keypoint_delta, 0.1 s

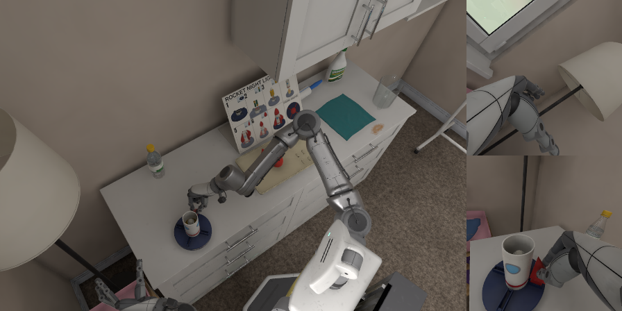R -130 1232 555, -18 92 -35, -96 -7 28, 0, tips 17 41 134, 18 57 135, 7 48 68, -11 47 60. L -318 1014 253, -49 -5 87, 87 3 49, 104, tips 9 10 133, 25 -112 135, 7 -113 135, -11 -113 131. Base. Camera 1333, 2 83 56, 100 -2 0

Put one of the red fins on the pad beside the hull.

R498502491503505511503505511t504532484i507467481m500500500r500500500 L500500500500500500500500501 B500500500
